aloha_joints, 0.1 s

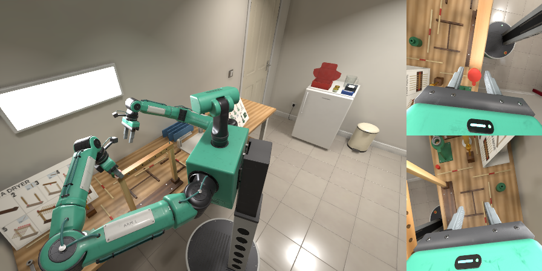R joints 82 23 -56 93 85 -96 -3, 625 -22 1206, 14 40 -90, 94 -34 0, 50. L joints 111 56 -90 112 121 -91 128, 487 218 1212, -11 -28 -95, -93 36 0, 50. Torso joints 687. Base. Camera -123 635 1865, 30 -75 -59, -93 -36 -2
[1.930, 0.976, -1.564, 1.950, 2.118, -1.589, 2.241, 0.45, 1.432, 0.397, -0.973, 1.624, 1.482, -1.673, -0.059, 0.45, 0.687, 0.000, 0.000, 0.000]

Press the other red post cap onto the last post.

[1.930, 0.975, -1.565, 1.950, 2.118, -1.590, 2.241, 0.45, 1.432, 0.397, -0.973, 1.624, 1.482, -1.672, -0.059, 0.45, 0.687, 0.000, 0.000, 0.000]
